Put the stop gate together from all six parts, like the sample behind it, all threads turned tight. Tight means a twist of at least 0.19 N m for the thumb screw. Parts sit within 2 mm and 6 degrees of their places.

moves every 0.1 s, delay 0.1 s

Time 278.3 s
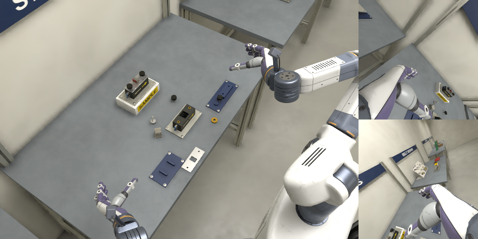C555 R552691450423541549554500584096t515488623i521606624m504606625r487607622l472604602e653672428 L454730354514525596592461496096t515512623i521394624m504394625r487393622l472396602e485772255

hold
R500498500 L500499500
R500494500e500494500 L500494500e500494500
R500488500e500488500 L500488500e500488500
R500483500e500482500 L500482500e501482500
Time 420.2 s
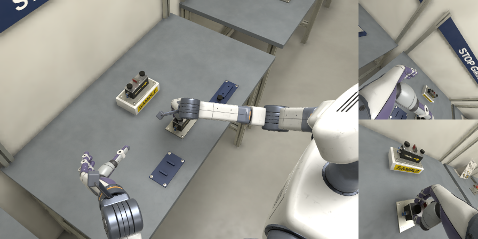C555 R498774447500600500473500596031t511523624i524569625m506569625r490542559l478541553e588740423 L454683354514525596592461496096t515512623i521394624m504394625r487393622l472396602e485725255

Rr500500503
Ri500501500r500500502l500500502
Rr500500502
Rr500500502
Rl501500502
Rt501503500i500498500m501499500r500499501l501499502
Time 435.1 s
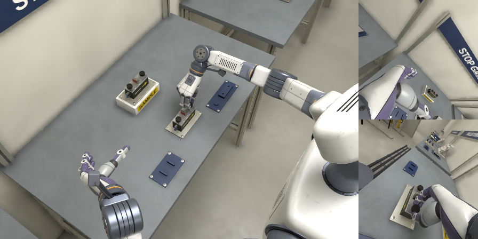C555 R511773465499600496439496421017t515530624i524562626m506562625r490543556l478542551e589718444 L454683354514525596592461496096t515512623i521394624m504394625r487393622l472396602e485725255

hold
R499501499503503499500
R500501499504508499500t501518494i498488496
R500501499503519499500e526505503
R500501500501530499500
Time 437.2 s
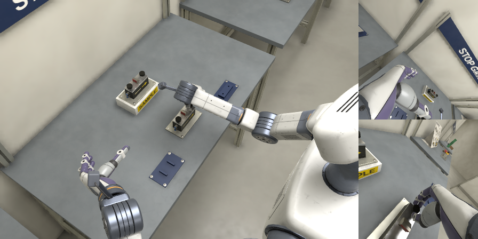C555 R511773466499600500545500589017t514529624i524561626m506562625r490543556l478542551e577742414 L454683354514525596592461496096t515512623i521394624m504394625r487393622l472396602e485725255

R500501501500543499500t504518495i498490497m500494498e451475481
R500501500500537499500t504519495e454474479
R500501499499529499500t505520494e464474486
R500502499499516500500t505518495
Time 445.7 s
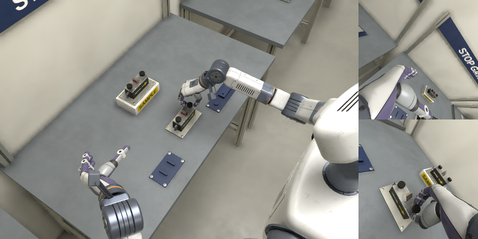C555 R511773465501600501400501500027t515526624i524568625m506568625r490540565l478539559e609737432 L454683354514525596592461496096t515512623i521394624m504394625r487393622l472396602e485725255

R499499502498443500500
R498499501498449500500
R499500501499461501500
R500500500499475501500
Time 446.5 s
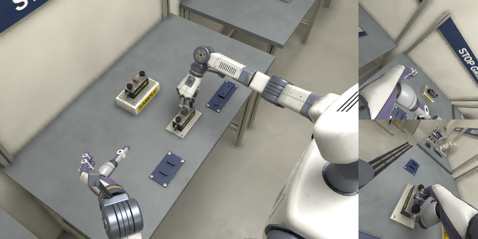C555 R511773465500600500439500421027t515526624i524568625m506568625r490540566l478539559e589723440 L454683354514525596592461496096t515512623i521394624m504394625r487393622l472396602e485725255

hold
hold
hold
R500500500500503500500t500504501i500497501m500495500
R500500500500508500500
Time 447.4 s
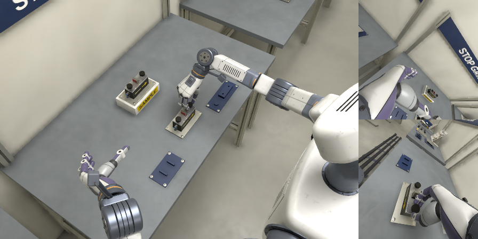C555 R511773466501600500421501438020t514529625i524564625m506563626r490540566l478539559e595727439 L454683354514525596592461496096t515512623i521394624m504394625r487393622l472396602e485725255

R501499499501555501500t504526490i498488496m499488495l501500497
R500499499501556501500t505527489i498486495m499487494r500500497e524523479
R499499499501556501500t506528489i498484495m499486494r500500497l501501498
R499499499500556501500r500500497l501501498
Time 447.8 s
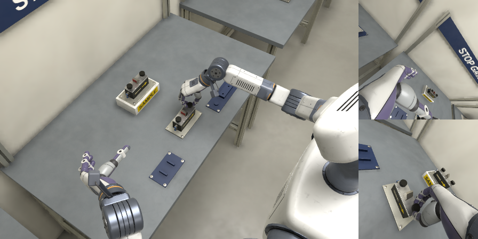C555 R511773466501600500400501510016t513532624i524564625m505562624r490540563l479539556e609736433 L454683355514525596592461496096t515512623i521394624m504394625r487393622l472396602e485725255

R499499499500556500500t506526489i497485495m500488495r500500497l500500498
R498499499501556500500t505524491i497487496m501490496l500500498
R498499500501557499500t505521492i498489496m501492497r500501497l500500498
R498499500501557499500t504519493m500493497l500501498
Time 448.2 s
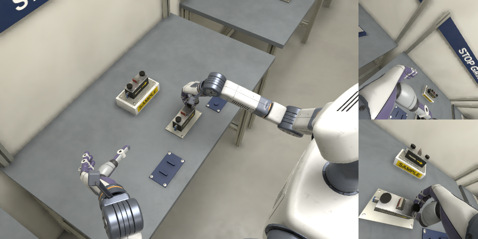C555 R511773465500600499438500579015t514532624i524563625m506561624r490540559l479540554e603746421 L454683354514525596592461496096t515512623i521394624m504394625r487393622l472396602e485725255

R498500500500557499500t504517494i499491497m500494497l500501498e448500477
R498500500500557499500t504517495i498492498m500495498r499501498e449490489
R499500500501556499500l500501499
R499500501501556499500t504519494i498491497m500494498r499501499
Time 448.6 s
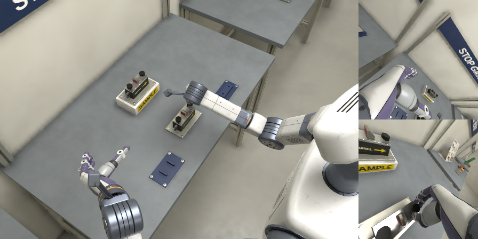C555 R511773465499600499514501599016t514531624i524563625m506561624r490541557l478541552e584746411 L454683354514525596592461496096t515512623i521394624m504394625r487393622l472396602e485725255

R499500501500556499500i499492497r500502499
R499500502499555499500
R499500502500545498500t505518494i499493498m499495498r500501500e454464497
R500500501500533498500e464469495
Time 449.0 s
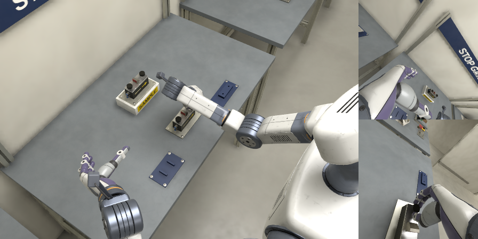C555 R511773465499600500581501559016t513530624i524562625m506561624r490543556l478542551e562736408 L454683354514525596592461496096t515512623i521394624m504394625r487393622l472396602e484725255

R500500500500518499500t507519494
Rt507521493i498491497m500494497
Rm500493497
Ri498490497
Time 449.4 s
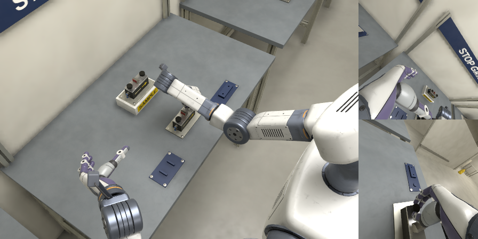C555 R511773465500600500595500531016t514531624i524563625m505560624r490543556l478542551e553728406 L454683354514525596592461496096t515512623i521394624m504394625r487393622l472396602e485725255

Rt505522493
Rt503511497i499495499m500497499
R500500502499497500500t499500500i500499500m500501500
R500499502499491500500t500498500i500502500m500502500
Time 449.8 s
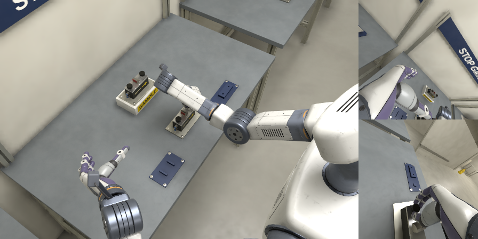C555 R511773465500600501595500532017t514530624i524563625m505560624r490543556l478542551e553728406 L454683354514525596592461496096t515512623i521394624m504394625r487393622l472396602e485725255

R500498501500481499500t500496500i500504500m500504500e515516498
R500498501500468499500
R500498500500455500500i500502500
R501499499499446500500m500502500
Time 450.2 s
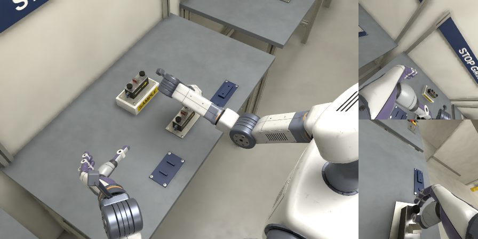C555 R511773466500600500579500562025t514526624i524567625m505564624r490543556l478542551e559734406 L454683355514525596592461496096t515512623i521394624m504394625r487393622l472396602e485725255

R501500499500443500500t501499500m500502500r500500503l500500503e554531504
R500500500500442500500i500501500m501503501r500498506l501498505e558522515
R500500500500443500500r500499503l500499503
R500500501499443501500r500498505l501498504e556506524
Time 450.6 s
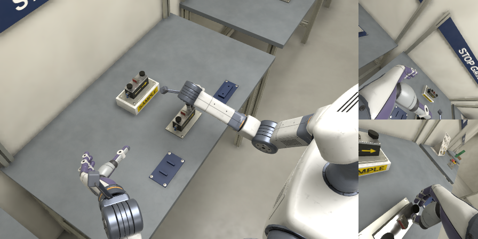C555 R511772465501600500508500600027t515525624i524568625m506567625r490542560l478541555e580747407 L454683354514525596592461496096t515512623i521394624m504394625r487393622l472396602e485725255

R500500500499443501500r500499504l500499504
R500499501500442501500r500499504l501499503
R500499501499443501500l500500502
R500499502499444501500r500500502
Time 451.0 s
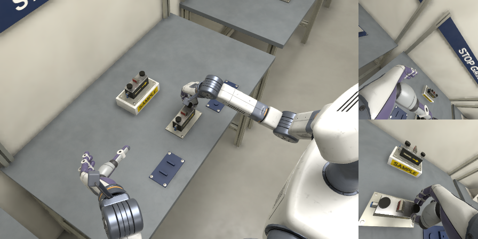C555 R511773465501600501432500573028t515525624i524568625m506568625r490541565l479539558e601747418 L454683354514525596592461496096t515512623i521394624m504394625r487393622l472396602e485725255

R500500502499443501500
R500499502498443501500
R500499503498444501500
R499499503499444501500e472477520
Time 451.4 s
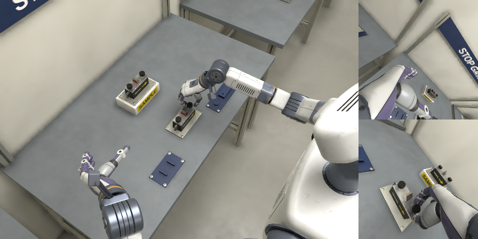C555 R511773465501600501400501499028t515525624i524568625m506568625r490541566l478539559e609737432 L454683354514525596592461496096t515512623i521394624m504394625r487393622l472396602e485725255

R499500502499444501500
R499500500498449500500
R499500500499460500500
R499500500499475500500
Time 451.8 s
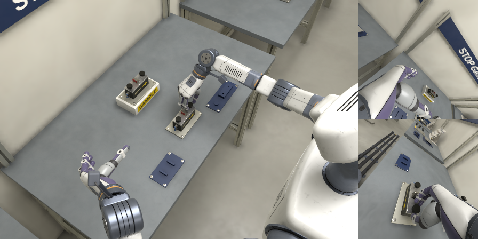C555 R511773465500600500428501431028t515525624i524568625m506568625r490541566l478539559e595727439 L454683354514525596592461496096t515512623i521394624m504394625r487393622l472396602e485725255

R500500501499489500500
hold
hold
hold
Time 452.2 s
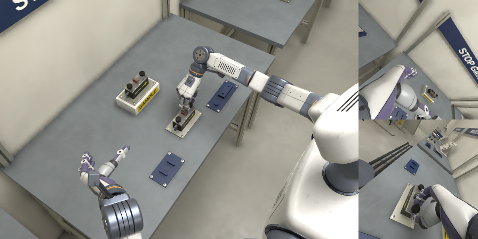C555 R511773465500600500439500420028t515525624i524568625m506568625r490541566l478539559e588723440 L454683354514525596592461496096t515512623i521394624m504394625r487393622l472396602e485725255

hold
hold
R500500500500503500500t500505500i500495500m500495500
R500500500500508500500
R501500500501519500500i500495500m500495500
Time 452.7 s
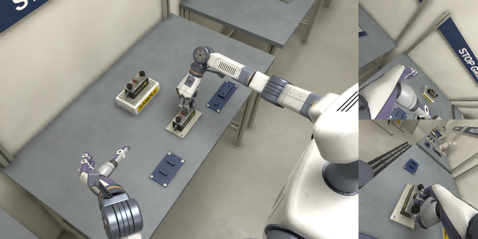C555 R511773465500600500437500422023t515527624i524566625m506565625r490541566l478539559e588723440 L454683354514525596592461496096t515512623i521394624m504394625r487393622l472396602e485725255

R500500500501530500500t501503499i500499499m500499499
R501500500500542500500t502516495i499494498m500494497r500500498l501500499
R501500500500551500500t504528489i498488496m499488494r500500497l501500497
R500499500500554501500t505533486i497484494m499485493
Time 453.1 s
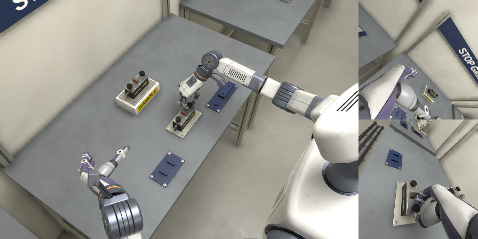C555 R511773466501600500408501461017t514531623i524563625m506563625r490541565l479539559e599729438 L454683354514525596592461496096t515512623i521394624m504394625r487393622l472396602e485725255

R500499499500554501500r500500497l501500497e524521481
R499499499500554501500t505532486i497482494m500484493r500500497
R499499500501555500500t505531487i498483494l500500498
R499499500501556500500t505529488i498484495m500485494r500500497l500500498
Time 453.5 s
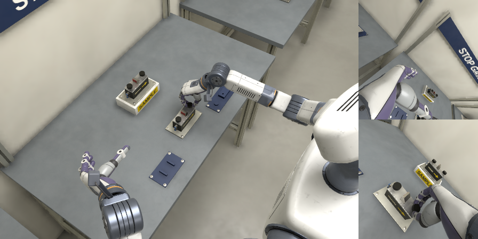C555 R511774465500600499407500537015t514532624i524562625m506562624r490540561l479539555e610738431 L454683354514525596592461496096t515512623i521394624m504394625r487393622l472396602e485725255

R499499500501556500500t504526490i498487495m499488495l500500498
R499500500500556499500t504522492i497490496m499490495r500501497l500501498
R499500500500557499500t503518494i498491497m499492496l500501498
R499500500500557499500t503516495i498492497m499493497r500501498
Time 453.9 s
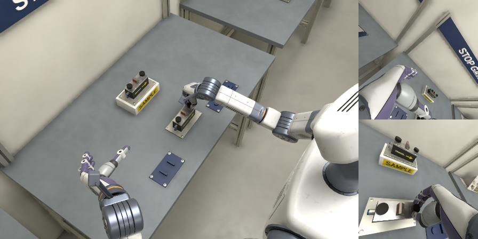C555 R511773465499600499462501593016t514531624i524562625m507562625r490541558l479540553e600747418 L454683354514525596592461496096t515512623i521394624m504394625r487393622l472396602e485725255

R499500501501556499500t503515495r500501498l500501499
R500500501500557498500t503516495i498492498l500501499
R500500500500557498500t504520494i498491498m500492497r499501499
R500500500500556498500t504525491i498489497m500490496r499501499
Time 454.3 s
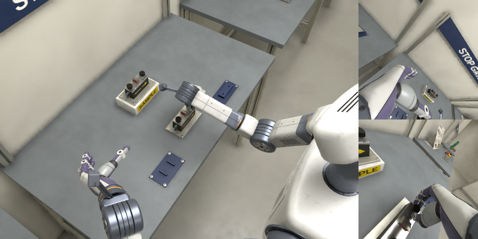C555 R511773465499600500541501591017t514530624i524562625m506561624r490542556l478541551e578746408 L454683354514525596592461496096t515512623i521394624m504394625r487393622l472396602e485725255

R500500500500555498500i498489496
R500500501500546499500t504524492i498490496
R500500500499535499500t505522493i498491497m499492497e468469503
R500500500499520499500t505521493i498492497
